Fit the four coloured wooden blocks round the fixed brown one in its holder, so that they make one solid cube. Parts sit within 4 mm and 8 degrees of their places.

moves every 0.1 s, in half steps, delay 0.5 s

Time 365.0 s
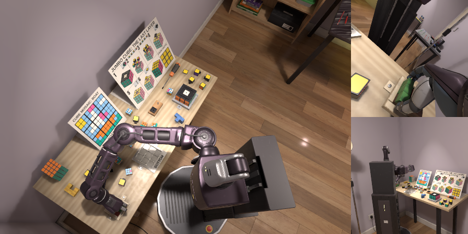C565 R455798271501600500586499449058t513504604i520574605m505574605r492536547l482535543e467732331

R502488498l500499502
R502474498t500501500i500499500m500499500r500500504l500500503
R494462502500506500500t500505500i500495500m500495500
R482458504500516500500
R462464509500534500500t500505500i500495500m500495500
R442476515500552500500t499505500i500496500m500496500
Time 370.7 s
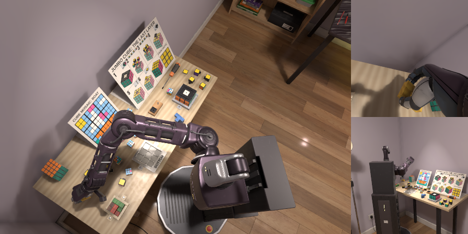C565 R421789275501600501406501465034t513516604i520563605m506563605r491534548l482534543e468706332

R559508475502556500500e512482412
R540516483502540500500e510498436
R522522491500522500500e505510464
R508520496e500514486
hold
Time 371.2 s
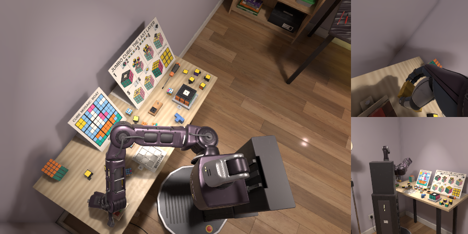C565 R440787266501600500404501528034t513516604i520563605m506563605r491534548l482534543e468706315

hold
hold
R502500500
R502504500502502500500
R502508500e498514496
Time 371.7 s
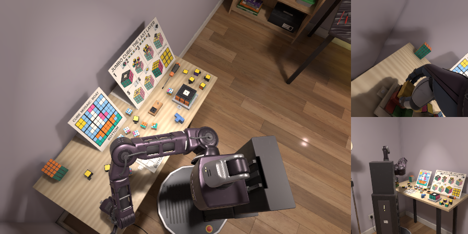C565 R447791263501600500414501551034t513516604i520563605m506563605r491534548l482534543e469707306

R502510498502502500500e496522500
R502510498
R502508500
hold
hold
Rt501511498i500495499m499494498r500501500
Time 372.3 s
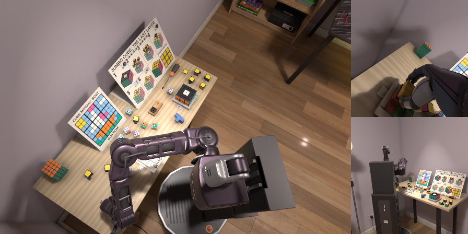C565 R447792263501600501414501551034t513516604i520563605m506563605r491534548l482534543e468709306

Rt500502500i500499500m500499500r500501500
Rt500498500i500502500m500502500r500499500
Rt500496500i500504500m500504500r500499500
Rt500494500i500506500m500506500r500499501l500500501
Rr500500503l500500502
Rt500497500i500502500m500502500r500499503l500499502
Rr500500505l500499505
R502496498
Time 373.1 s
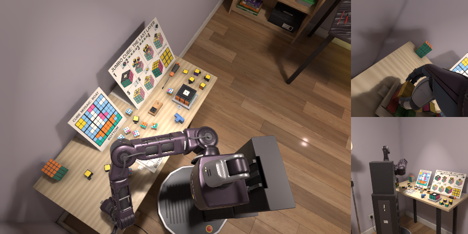C565 R447793263501600501414501552037t513514605i520564605m505564605r492534548l482534543e468710306

R502486498
R502470500r500500502
R502450500r500500502l501500501e510450500
R502436500e516434496
R502436498e516440498
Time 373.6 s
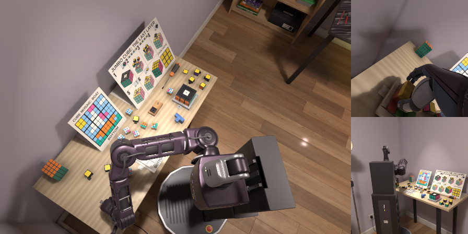C565 R447793263501600501414501552047t512510604i520569605m505569605r492533552l482533547e468710306

R502450498e512458502
R502466498e510470500
R502480500e508480498
hold
hold
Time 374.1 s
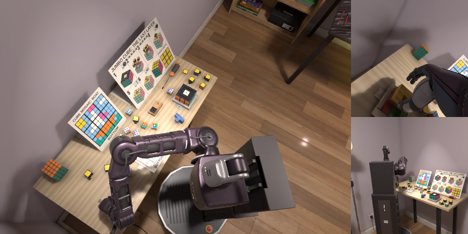C565 R447782263501600501414500552047t512509604i520569605m505569605r492534555l482533550e471699306

hold
B499498498
B493490492
R502498500 B484478483
R506496506500500502500 B475466474
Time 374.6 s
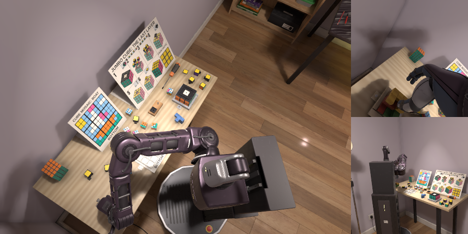C565 R447776263501600501414500552047t512509604i520569605m505569605r492534555l482533550e472694307

B468458467
B465455464
B467458466
B472462469
B480473478
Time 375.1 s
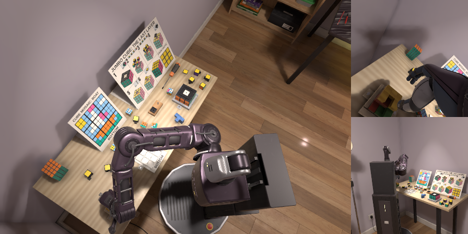C565 R451776276501600502417500555047t512509604i520569605m505569605r492534555l482533550e478694319

B488484487
hold
hold
hold
hold
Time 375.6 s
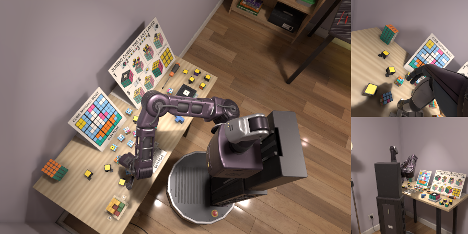C565 R466776313501600501424500565047t512509604i520569605m505569605r492534555l482533550e497694351

hold
hold
hold
hold
R508500506500490500500t500488500i500512500m500512500e506486504
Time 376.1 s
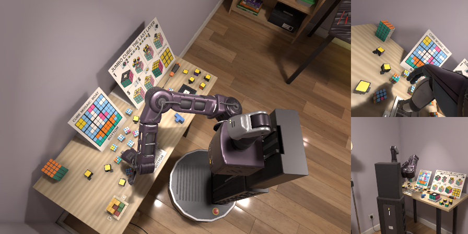C565 R467776314501600501424500565047t512509604i520569605m505569605r492534555l482533550e499694352

R516502514498478502500e508478518
R529502531498460502500
R539506543496446502500
R547508553494434502500t500499500e511506614
R551508553494430500500e519518636
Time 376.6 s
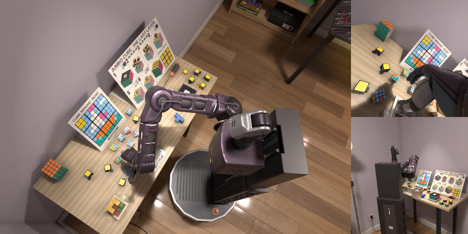C565 R467776315501600501423500563051t512508605i520571605m505571605r492534555l482533550e499693353

R551508555494428500500e531532645
R551506553494426500500e548546653
R551506553494426500500e568558658
R551508553494428498500e587560646
R549508553496430496500e597548624
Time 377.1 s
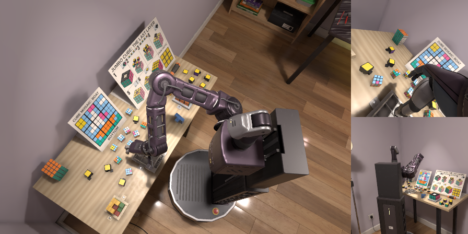C565 R477778326500600497402500520070t512498605i520581605m505581605r492534555l482533550e502692375

R547508551496430496500e596528594
R545508547496434498500e582506564
R539506541496440498500e561486537
R533504539496444496500e547482525
R529504535498450496500e538496521
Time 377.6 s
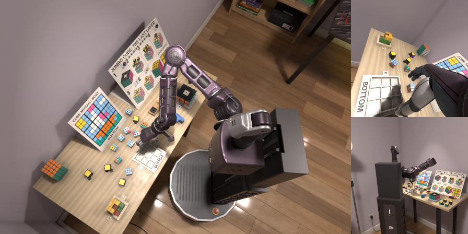C565 R490780340504600493410501455070t512498605i520581605m505581605r492534555l482533550e520704412

R527504531498454498500e535520523
R531506531500452496500e537544527
R539506537500442496500e543560529
R547506545498432494500e536560521
R549506549498426494500e524546513
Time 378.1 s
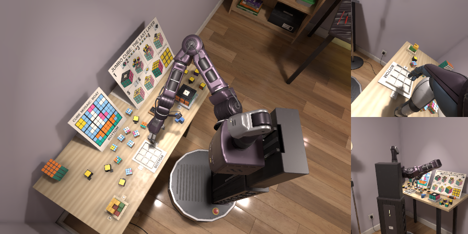C565 R500781351511599493445500417070t512498605i520581605m505581605r492534555l482533550e536704423

R549508549500426494500
R549508549502426494500
R549508551502424494500
R549512551504426494500
R547516547506430494500e484496494
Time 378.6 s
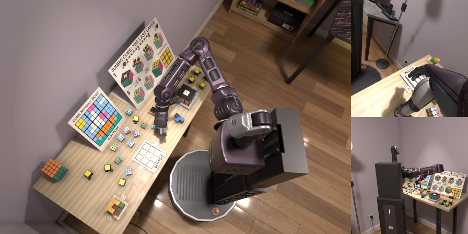C565 R510783363517599499495500400070t512498605i520581605m505581605r492534555l482533550e545717429

R541522541506438494500e482496494
R531526533504452496500e484498494
R520526518504470498500
R510522508502484500500
R504514502
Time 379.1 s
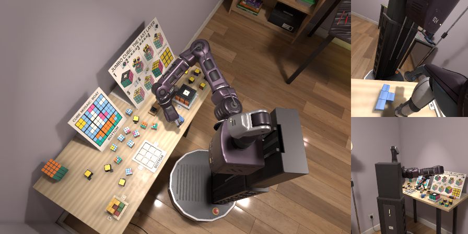C565 R523786376518598512556500417070t512498605i520581605m505581605r492534555l482533550e545719429

hold
R500500498
hold
hold
hold
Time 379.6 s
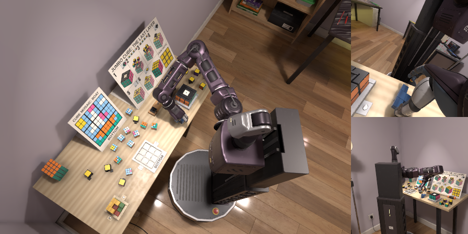C565 R528792382516597517575500433070t512498605i520581605m505581605r492534555l482533550e542719428

R498498498
R498498496
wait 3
R500508500
R500518500502502500500
R502532500
R502538498t500505500i500493500m500494500
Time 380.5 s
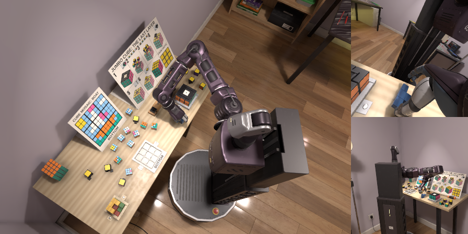C565 R527792381516597518574500433070t512498605i520581605m505581605r492534555l482533550e542719428

R500532498t500511500i500487500m500488500
R500518498500500500500t500511500i500488500m500488500
R500508498t500509500i500494500m500495500
Rt500503500i500498500m500499500
Rt500510500i499495500m500496499r500500498l500500499
Rt501517499i499492500m500492499l500500498
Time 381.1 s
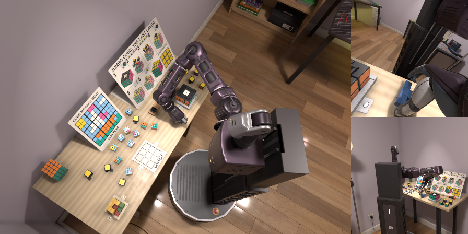C565 R528798382516597518574500433065t512500605i520577605m505578605r492534555l482533550e539722427

Rt501519499i499491500r500500497
Rt501520498i499489499m499490498l501500498
R502498498r500500498l501500498
R502486498r500500498
R500470498m500491499r500500498l500500498
R494452490500502500500
R489444478500506500500r500500498l500500498e502476500
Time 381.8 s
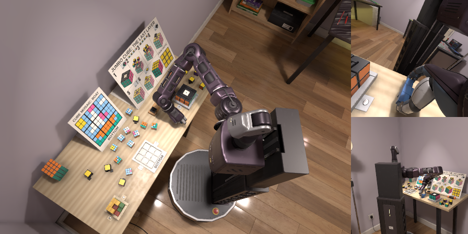C565 R527800382516597518574500433054t513505605i520571605m506572605r492534553l482533548e539722427

R473448453500516500500e476474487
R458460431500524498500
R448474415500528498500t500520498r500501498l500501499
R442484405500532500500
R440490401500534500500
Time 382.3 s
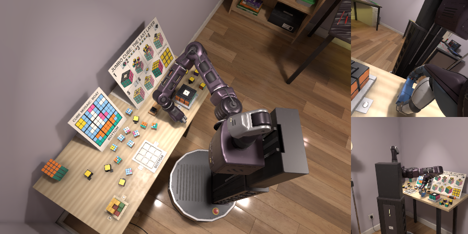C565 R527793380516597518573500432053t513505604i520571605m505571605r492533550l482533545e540719427

R440490403500534500500e437492452
R442490403500534502500e439490447
R440490401500534502500e443490445
R442492401498534502500e445496441
R440492401498534502500e451496443
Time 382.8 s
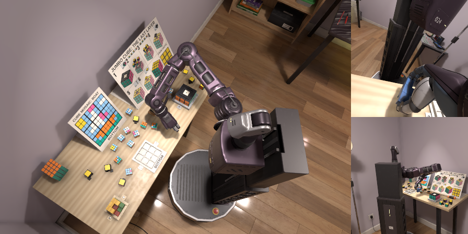C565 R515785361521597514556500417053t512505604i520571605m505571605r492534548l482534544e525716418

R440492403500534502500e453492437
R442490403500534500500e458492435
R440490401500534502500e460490429
R440490401498536502500e464492427
R442490403498534502500e468488423
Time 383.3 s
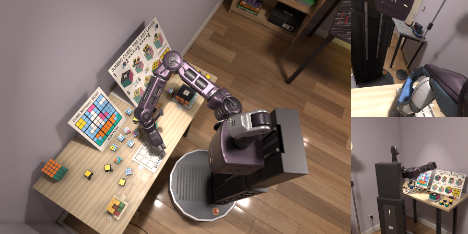C565 R500782335524597508529501404053t512505604i520571605m505571605r492534548l482534543e510713403

R440490401500534502500t502519498r500501499l500501499e470492417
R440490401500534502500e474496415
R442492403500534502500e480504419
R442492403500534502500e484514420
R440492401500536502500
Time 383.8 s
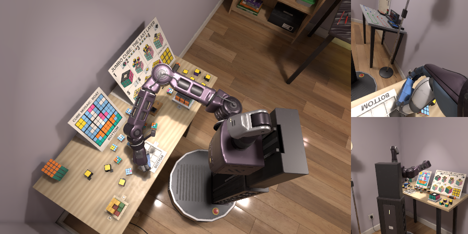C565 R484780310525597500499501400053t512505604i520571605m505571605r492534548l482534543e499711384

R442494403500534502500
R444498407500532502500e498524408
R452508419500528502500e502536416
R462516435500524502500e506546434
R477520461500514502500
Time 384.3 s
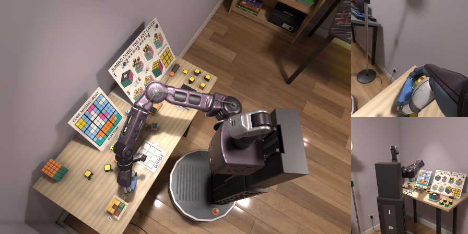C565 R469777285525597493470501405053t512505604i520571605m505571605r492535547l482535543e494712362

R490522486500508502500
R498516498
hold
R500500500500500502500
hold
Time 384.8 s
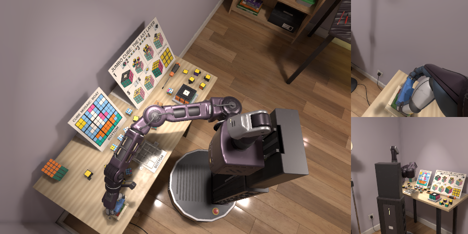C565 R457779264523597488448502415053t512505604i520571605m505571605r492535547l482535543e495721342

hold
R502502498
R502506498e500514500
R502510498500498502500e500520502
R502512500e500518502
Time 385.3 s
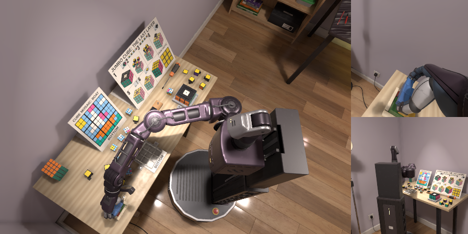C565 R456781264521597487446501416053t512505604i520571605m505571605r492535547l482535543e495722342

R502510500498500502500e500516506
R502510500494502504500
R502512500490500506500
R502512502488500508500
R504512502488500508500
R504512502488500508500e499524524
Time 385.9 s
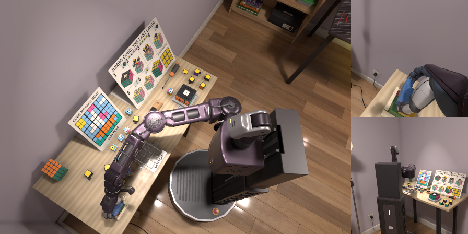C565 R456784263521597488447500415053t512505604i520571605m505571605r492535547l482535543e495726342

R502508500492500504500e502526516
R502508500e504520510
R504504502e500512504
R506502504e500508508
R504502502504500498500e500506496
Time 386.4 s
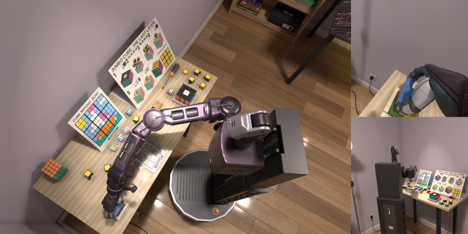C565 R456787264515597479447490416053t512505604i520571605m505571605r492535547l482535543e494730348

R500506498512500494500e503506478
R498508494516500490500
R498508492516500490500
R500508494510500494500
R502510496e504514486
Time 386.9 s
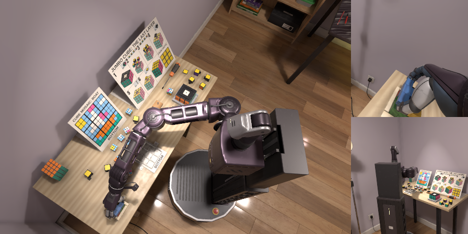C565 R456789264514596476447487416053t512505604i520571605m505571605r492535547l482535543e495734349

R500510500502500500500e504518494
R500510500e506516498
R502510500e504512500
Re502510500
hold
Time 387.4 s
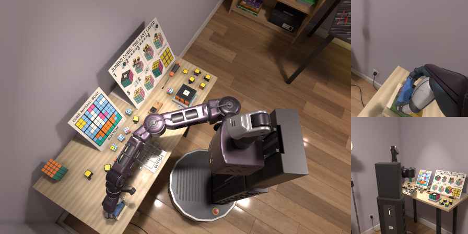C565 R456791263521597487446500416053t512505604i520571605m505571605r492535547l482535543e496735342

hold
hold
hold
hold
R502502500
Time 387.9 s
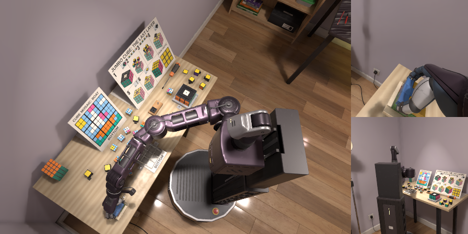C565 R456793264521597487446501416053t512505604i520571605m505571605r492535547l482535543e497738342

R504502500
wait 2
Rt500519499i500490500r499501500
Rt500509500i500495500m500496499r500501500
Rt500499500i500501500m500501500r500499500
Rt500498500i500502500m500502500r500499500
Rt500496500i500504500m500504500
Rt500494500i500507500m500507500r500500502l500499502
Rt500496500m500506500r500499505l500499503
Rt500499500m500503500r500499504l500498505
Ri500501500l500499503
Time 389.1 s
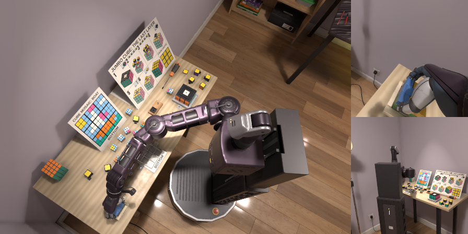C565 R456793264521597487446500416056t512504604i520572605m505573605r492535547l482535543e497738342

R502492500r500500502l500500503
R502482500l500500501
R500464502r500500502l501500501
R498444506r500500502l501500501
R494432518
